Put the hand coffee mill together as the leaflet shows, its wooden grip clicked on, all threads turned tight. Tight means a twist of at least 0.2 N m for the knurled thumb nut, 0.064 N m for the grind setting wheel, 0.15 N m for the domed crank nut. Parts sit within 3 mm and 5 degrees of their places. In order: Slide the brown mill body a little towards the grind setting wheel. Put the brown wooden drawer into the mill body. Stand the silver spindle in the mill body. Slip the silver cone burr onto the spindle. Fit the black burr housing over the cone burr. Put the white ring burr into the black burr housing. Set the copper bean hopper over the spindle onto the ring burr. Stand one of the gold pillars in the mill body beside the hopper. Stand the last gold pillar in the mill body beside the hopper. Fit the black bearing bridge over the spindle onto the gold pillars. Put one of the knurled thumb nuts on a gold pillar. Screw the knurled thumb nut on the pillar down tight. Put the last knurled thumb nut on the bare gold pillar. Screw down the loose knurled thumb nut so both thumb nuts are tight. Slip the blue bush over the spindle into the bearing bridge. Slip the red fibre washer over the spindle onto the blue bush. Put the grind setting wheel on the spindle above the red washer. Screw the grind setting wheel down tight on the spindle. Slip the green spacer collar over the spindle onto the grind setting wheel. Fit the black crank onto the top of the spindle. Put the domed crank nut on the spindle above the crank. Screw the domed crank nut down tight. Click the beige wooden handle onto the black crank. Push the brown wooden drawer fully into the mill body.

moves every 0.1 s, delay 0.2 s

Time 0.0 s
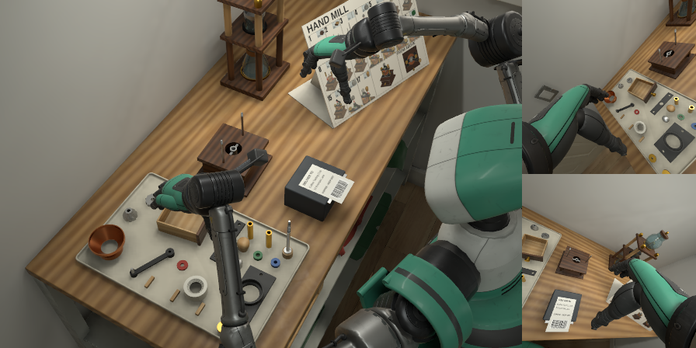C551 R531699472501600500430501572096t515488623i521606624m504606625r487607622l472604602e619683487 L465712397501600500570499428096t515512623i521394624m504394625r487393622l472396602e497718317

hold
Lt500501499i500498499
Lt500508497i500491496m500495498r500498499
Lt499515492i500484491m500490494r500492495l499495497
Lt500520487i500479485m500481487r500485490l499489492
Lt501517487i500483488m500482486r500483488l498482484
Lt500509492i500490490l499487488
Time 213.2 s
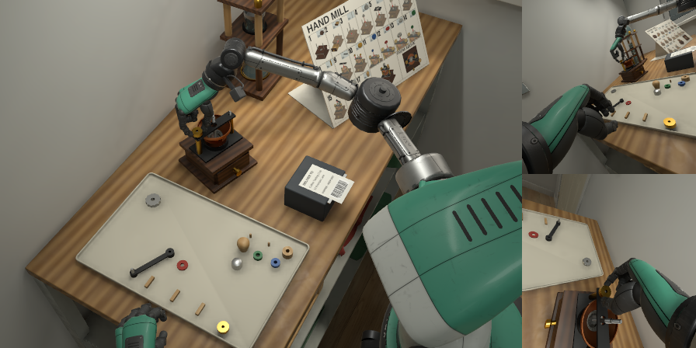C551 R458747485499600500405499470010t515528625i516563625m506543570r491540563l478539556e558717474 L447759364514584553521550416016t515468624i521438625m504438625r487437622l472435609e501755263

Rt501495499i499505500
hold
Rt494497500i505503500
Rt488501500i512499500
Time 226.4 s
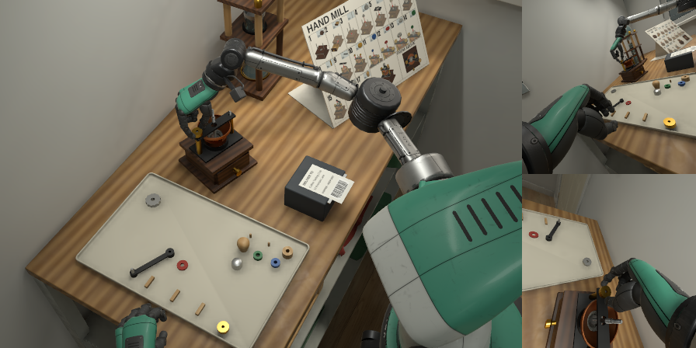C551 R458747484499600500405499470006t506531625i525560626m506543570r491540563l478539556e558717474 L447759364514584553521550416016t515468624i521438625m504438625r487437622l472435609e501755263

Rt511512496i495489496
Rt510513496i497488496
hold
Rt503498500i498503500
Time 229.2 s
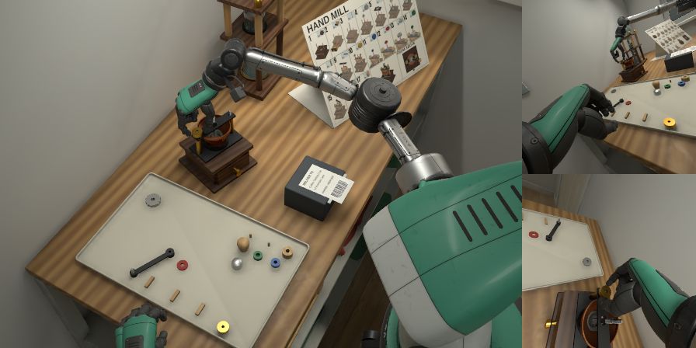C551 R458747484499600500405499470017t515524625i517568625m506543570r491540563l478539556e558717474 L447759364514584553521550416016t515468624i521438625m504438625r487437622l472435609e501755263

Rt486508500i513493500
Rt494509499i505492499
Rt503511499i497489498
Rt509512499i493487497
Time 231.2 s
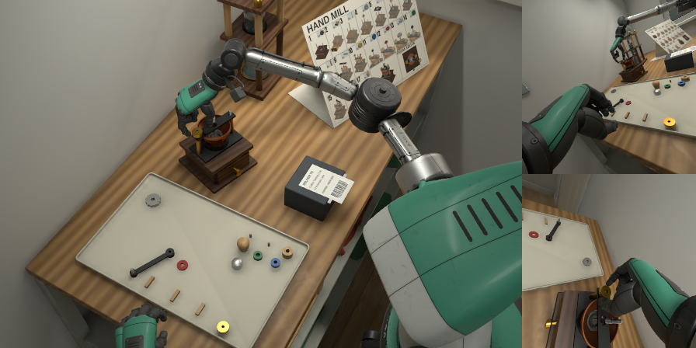C551 R458747484499600500405499470017t514524625i517568626m506543570r491540563l478539556e558717474 L447759364514584553521550416016t515468624i521438625m504438625r487437622l472435609e501755263

Rt491508499i509492499
Rt500510499i501490498
Rt507512499i494488497
Rt510512499i493488497
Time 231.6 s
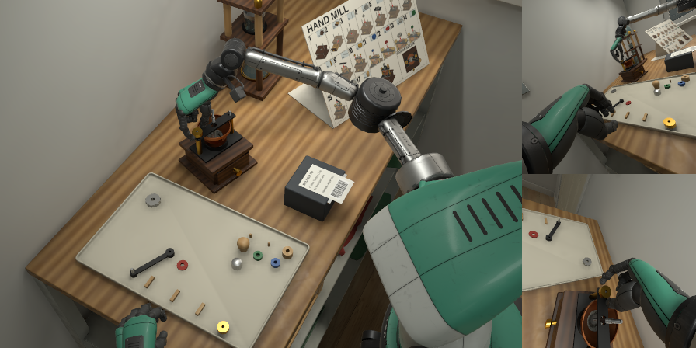C551 R458747484499600500405499470002t501533624i530558624m506543570r491540563l478539556e558717474 L447759364514584553521550416016t515468624i521438625m504438625r487437622l472435609e501755263

Rt511507500i495492498
Rt511507499i495492497
Rt511507498i494492496
Rt511508497i493492496
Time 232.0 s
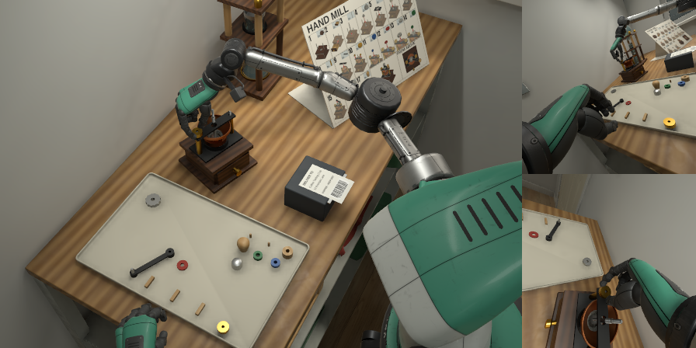C551 R458747484499600500405499470003t503533625i528558625m506543570r491540563l478539556e558717474 L447759364514584553521550416016t515468624i521438625m504438625r487437622l472435609e501755263

Rt512509497i493491496
Rt512510497i493491496
Rt512512496
Rt510513496i496489496
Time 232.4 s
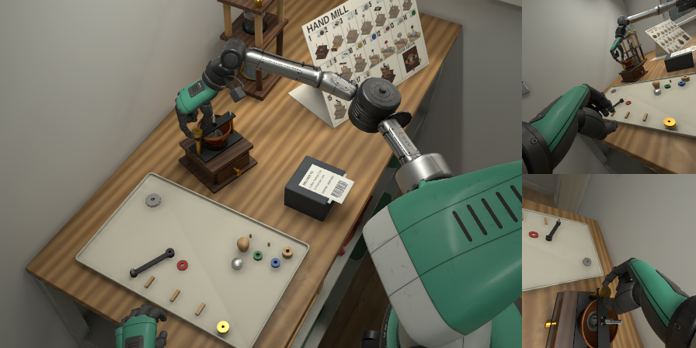C551 R458747484499600500405499470009t509529625i521562625m506543570r491540563l478539556e558717474 L447759364514584553521550416016t515468624i521438625m504438625r487437622l472435609e501755263

Rt508514496
Rt503499500i498502500
Rt501496500i499505501
Rt500495500i500505500
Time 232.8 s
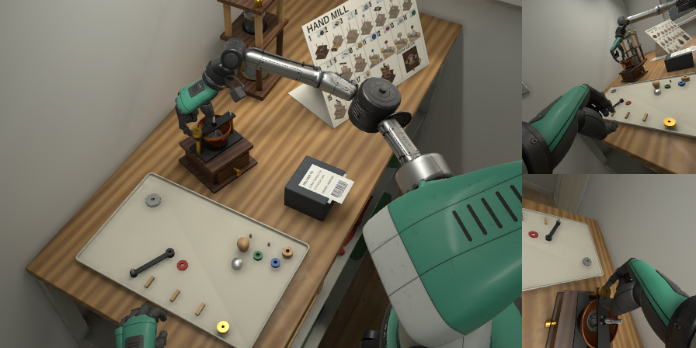C551 R458747485499600500405499470012t516527625i515564625m506543570r491540563l478539556e558717474 L447759364514584553521550416016t515468624i521438625m504438625r487437622l472435609e501755263

Rt495497500i505503500
R500500500t488501500i512499500
Rt484506500i515494500
Rt487509500i511492500
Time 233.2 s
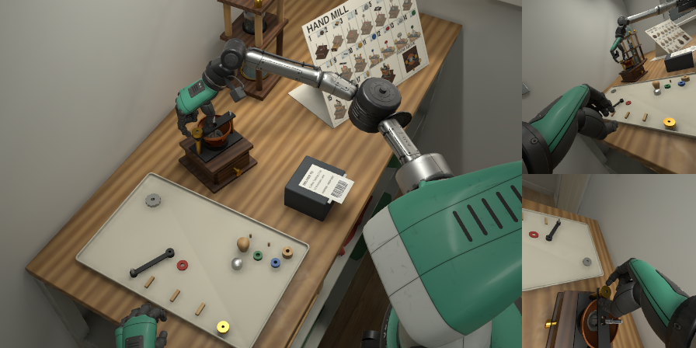C551 R458747484499600500405499470016t508524625i524567626m506543570r491540563l478539556e558717474 L447759364514584553521550416016t515468624i521438625m504438625r487437622l472435609e501755263

Rt496510500i504491499
Rt505511499i496489498
Rt510512498i493488496
Rt511507499i494491497
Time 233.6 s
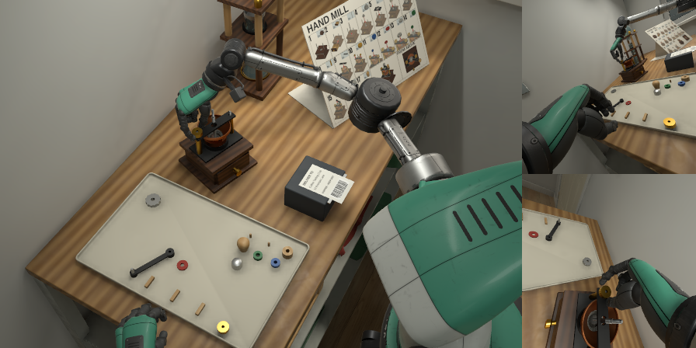C551 R458747484499600500405499470001t501534625i530557625m506543570r491540563l478539556e558717474 L447759364514584553521550416016t515468624i521438625m504438625r487437622l472435609e501755263

Ri495492497
Rt511507499i495492497
Rt511508498i494492496
Rt512509497i493492496
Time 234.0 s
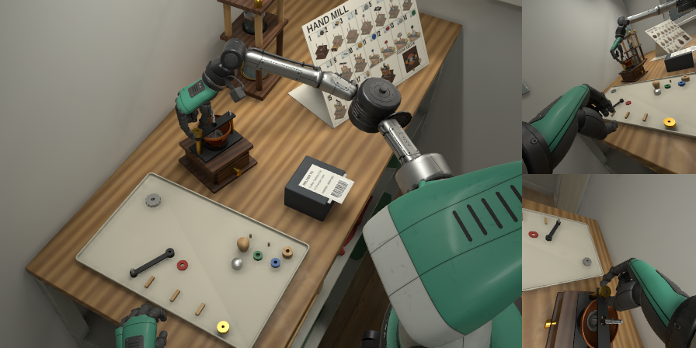C551 R458747484499600500405499470003t504532625i527558625m506543570r491540563l478539556e558717474 L447759364514584553521550416016t515468624i521438625m504438625r487437622l472435609e501755263

Rt512510497i493491496
Rt512511496i494490496
Rt511512496i495489496
hold
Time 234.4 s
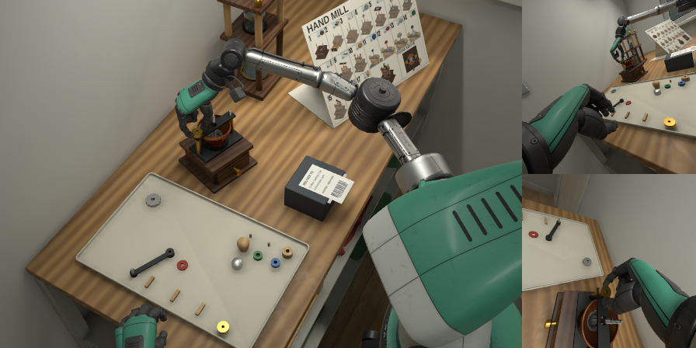C551 R458747484499600500405499470010t512528625i519562625m506543570r491540563l478539556e558717474 L447759364514584553521550416016t515468624i521438625m504438625r487437622l472435609e501755263

Rt504500500i497502500
Rt502497500i499504500
Rt502496500i499505500
Rt498497500i503504500
